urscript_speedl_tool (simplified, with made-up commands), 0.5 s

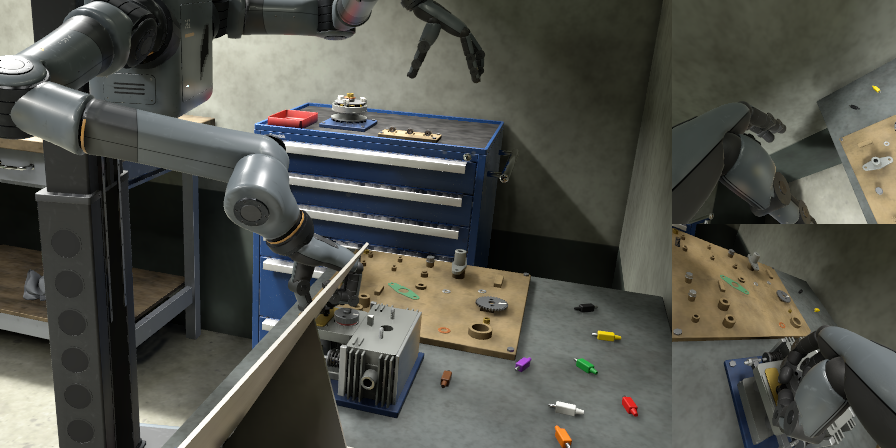R 7 443 933, 3 100 4, 91 -5 42, 0, tips 16 35 107, 25 56 109, 6 44 71, -13 40 63. L 211 159 1391, 0 100 0, -100 0 9, 96, tips 17 13 122, 29 -106 123, 6 -107 125, -18 -107 121. Base. Camera 522, 1 32 95, 100 -4 0

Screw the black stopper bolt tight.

right: speedl(in_tool([0.004, 0.002, 0.000, 0.03, 0.06, -1.22]), a=5)
right: rq_move(251)
right: set_thumb([0.001, 0.001, 0.000])
right: set_index([0.000, 0.003, 0.000])
right: set_middle([0.000, 0.000, 0.006])
right: set_ring([0.000, 0.000, 0.006])
left: speedl(in_tool([0.000, 0.000, 0.000, 0.00, 0.00, 0.00]), a=5)
left: rq_move(0)
left: set_thumb([0.000, 0.000, 0.000])
left: set_index([0.000, 0.000, 0.000])
left: set_middle([0.000, 0.000, 0.000])
left: set_ring([0.000, 0.000, 0.000])
set_base([0.000, 0.000, 0.000])
